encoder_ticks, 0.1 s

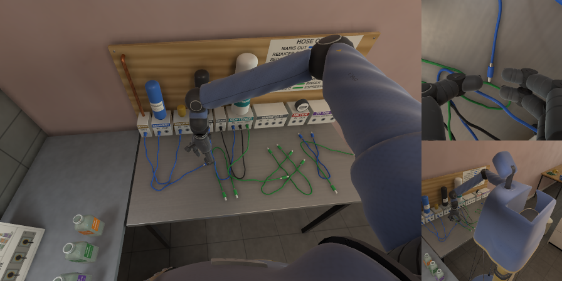R joints 83 24 -112 103 -69 -14 143, 669 -64 80, 3 -4 -100, 90 43 1, 25, tips 0 -24 159, 15 23 160, -15 23 160. Torso joints 927. Base. Head -9 51. Camera 132 -19 886, 62 -9 -78, -16 -99 0
2998,2322,773,3224,1259,1893,3675,25,0,-24,159,15,23,160,-15,23,160,927,0,0,2048,1946,2629

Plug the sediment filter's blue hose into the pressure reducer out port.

2987,2318,760,3210,1276,1886,3665,25,0,-25,159,15,23,160,-15,23,160,923,0,0,2048,1947,2629
